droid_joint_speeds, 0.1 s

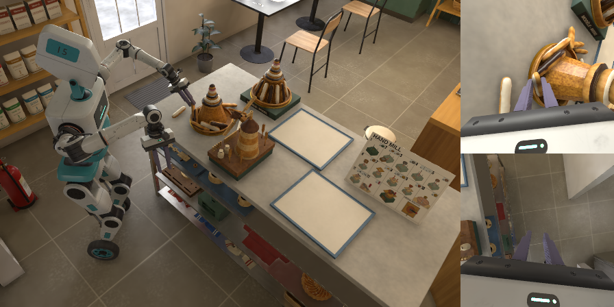R joints 141 43 -122 80 -72 101 87, 503 -364 314, 13 -22 -97, -87 -50 0, 32. L joints 108 74 -116 104 -98 48 108, 558 374 72, 54 -14 -83, 80 -22 56, 22. Torso joints 369. Base. Camera 729 -1347 1469, 4 68 -73, 100 0 5

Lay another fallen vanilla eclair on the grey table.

[0.00, 0.00, 0.00, 0.00, 0.00, 0.00, 0.00, 0.75, 0.09, 0.15, 0.07, 0.08, 0.13, 0.19, -0.21, 0.86, 0.000, 0.000, 0.000, 0.00]
